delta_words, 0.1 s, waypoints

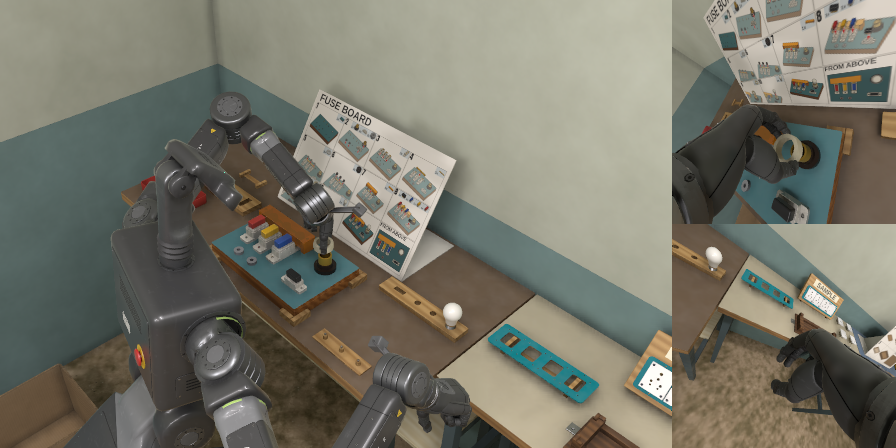R 196 1101 821, 0 100 0, 88 0 48, 28, tips 15 25 125, 24 68 125, 7 68 125, -10 41 66, -21 39 59. L -18 1146 1389, 0 100 0, -6 0 -100, 40, tips 15 -18 124, 24 -73 125, 6 -74 125, -10 -42 56, -22 -41 51. Base. Camera 1272, 1 62 79, 100 -1 0

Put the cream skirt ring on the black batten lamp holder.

R right 0 tipaway 0 open 1t500500500i500500501m500501499r500500500l500500500 L left 1 down 14 near 1 tipaway 0 close 14t501483497i499509498m500509497r500501501l501501501 B500500500
